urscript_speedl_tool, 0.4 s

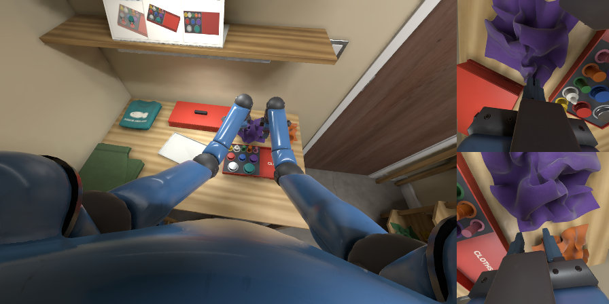R 212 700 536, 2 100 8, 19 -8 98, 40. L 64 678 549, -1 99 16, 10 17 -98, 2. Base. Camera 756, 0 86 51, 100 0 0

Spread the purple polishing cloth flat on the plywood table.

speedl(in_tool([0.010, 0.004, 0.063, 0.16, -0.01, 0.16]), a=5) # right
rq_move(116) # right
speedl(in_tool([0.000, 0.000, 0.000, 0.00, 0.00, 0.00]), a=5) # left
rq_move(253) # left
set_base([0.000, 0.000, 0.000])
